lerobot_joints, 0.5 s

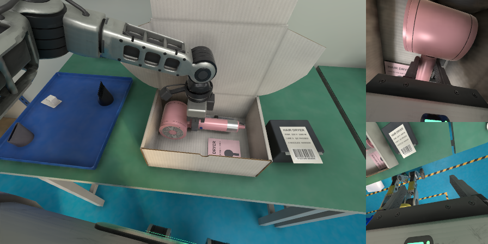R joints 106 88 -78 130 -71 111 -134, 280 -340 299, 0 0 -100, 0 -100 0, 110. L joints 88 18 -110 92 87 -69 -10, 431 45 59, 0 0 -100, 99 10 0, 37. Torso joints 434. Base. Head 12 54. Camera 112 15 497, 57 12 -81, 21 -98 0
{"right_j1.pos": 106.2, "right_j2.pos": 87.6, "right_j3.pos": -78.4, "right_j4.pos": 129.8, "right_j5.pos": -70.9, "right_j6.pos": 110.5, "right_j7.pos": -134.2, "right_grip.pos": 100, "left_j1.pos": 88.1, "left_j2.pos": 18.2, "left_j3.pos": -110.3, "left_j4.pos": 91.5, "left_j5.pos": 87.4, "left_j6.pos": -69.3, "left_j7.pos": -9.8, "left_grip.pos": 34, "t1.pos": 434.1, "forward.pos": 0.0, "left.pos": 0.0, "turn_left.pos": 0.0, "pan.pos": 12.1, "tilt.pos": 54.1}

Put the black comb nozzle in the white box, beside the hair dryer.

{"right_j1.pos": 106.2, "right_j2.pos": 87.6, "right_j3.pos": -78.4, "right_j4.pos": 129.7, "right_j5.pos": -70.9, "right_j6.pos": 110.5, "right_j7.pos": -134.2, "right_grip.pos": 100, "left_j1.pos": 87.1, "left_j2.pos": 17.8, "left_j3.pos": -110.6, "left_j4.pos": 90.7, "left_j5.pos": 86.6, "left_j6.pos": -68.7, "left_j7.pos": -9.9, "left_grip.pos": 51, "t1.pos": 434.2, "forward.pos": 0.1, "left.pos": 0.0, "turn_left.pos": 0.0, "pan.pos": 12.1, "tilt.pos": 54.0}
